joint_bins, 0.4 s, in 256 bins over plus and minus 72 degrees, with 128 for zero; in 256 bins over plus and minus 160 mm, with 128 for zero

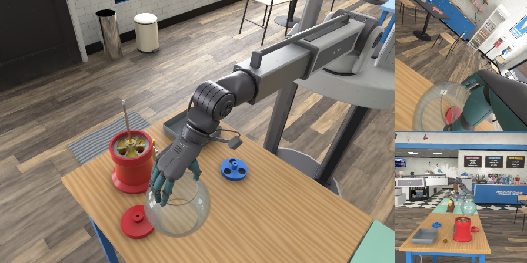R joints 17 93 206 -1 -56 1, 813 -225 267, 0 0 -100, 95 -32 0, 92, tips 15 -8 122, 21 99 121, 4 100 123, -13 97 119, -28 95 102. Torso joints 692. Base. Camera 1153 -5 835, -65 -34 -68, -49 87 3

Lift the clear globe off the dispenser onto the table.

123 117 135 130 140 125 211 128 128 128 128 128 128 128 128 128 128 128 128 128 128 128 128 128 128 128
